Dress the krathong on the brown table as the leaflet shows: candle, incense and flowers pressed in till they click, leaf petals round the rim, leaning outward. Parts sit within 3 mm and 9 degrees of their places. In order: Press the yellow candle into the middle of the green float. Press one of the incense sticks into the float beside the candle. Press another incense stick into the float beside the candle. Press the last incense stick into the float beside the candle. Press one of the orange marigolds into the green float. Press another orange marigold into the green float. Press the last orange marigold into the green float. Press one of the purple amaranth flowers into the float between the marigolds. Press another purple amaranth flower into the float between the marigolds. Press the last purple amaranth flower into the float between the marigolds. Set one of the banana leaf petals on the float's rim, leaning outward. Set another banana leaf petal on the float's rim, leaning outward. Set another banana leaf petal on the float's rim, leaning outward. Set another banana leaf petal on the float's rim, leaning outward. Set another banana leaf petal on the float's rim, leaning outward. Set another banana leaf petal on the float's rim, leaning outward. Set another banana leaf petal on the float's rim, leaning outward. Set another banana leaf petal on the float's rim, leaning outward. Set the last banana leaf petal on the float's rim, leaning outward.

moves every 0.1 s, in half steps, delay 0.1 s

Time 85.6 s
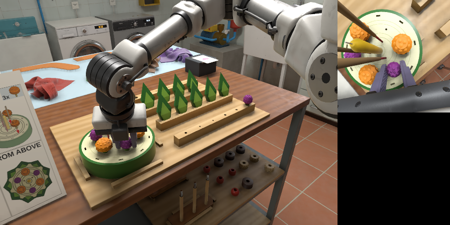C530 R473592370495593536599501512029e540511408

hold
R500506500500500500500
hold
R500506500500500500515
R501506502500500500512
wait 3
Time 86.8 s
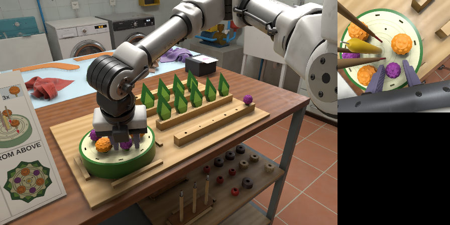C530 R474593370495593536599501512041e539511408

R515446487500512500500
R532440493500524500500
R559446516500536500500
R583456538500544500500
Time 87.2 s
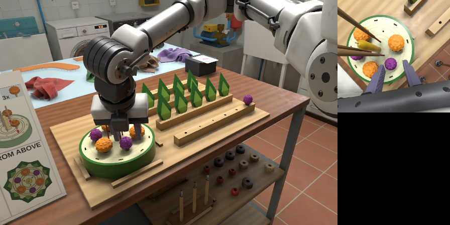C530 R477583367498593537600501504041e541507407

R595468555502550499500
R599478561501550497500
R598486567499550498500
R597490572499550498500e619498494
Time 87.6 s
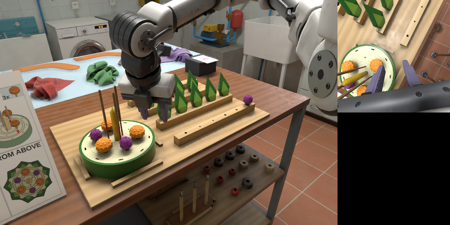C530 R495576377510593536596501471041e560501409

R596494575501548497500e615502488
R595498573502548499500
R594500574502548499500
R592502576500548500500
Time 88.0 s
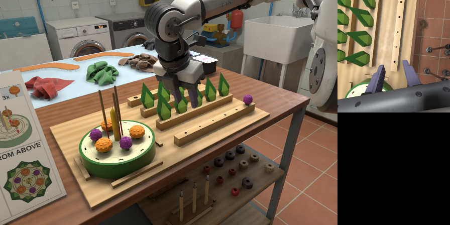C530 R515574392522593530580500440041e585501406

R590504577499546498500
R590506577501546497500
R591508578502544499500
R591510578502542499500
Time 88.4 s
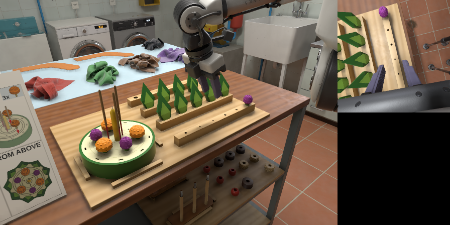C530 R534575408531593520555500416041e604501399

R590514577500540500500
R587520576500540500500
R582530568500536500500
R573538555502530499500e528528488
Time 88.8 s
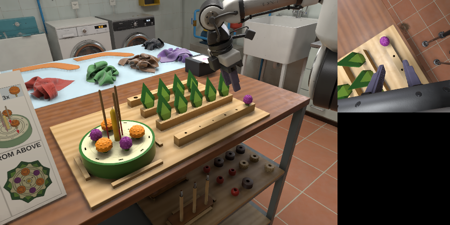C530 R552578424536593510527500404041e616503393

R550542531502520499500
R529540514
R511524502500502500500
R503508501
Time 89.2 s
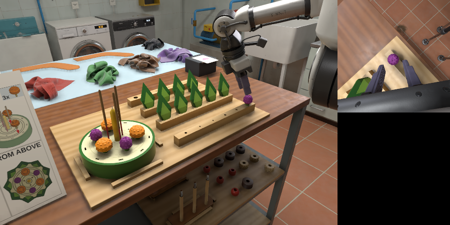C530 R564586432537593504512500401041e620509391

hold
hold
R503512501
R508526502
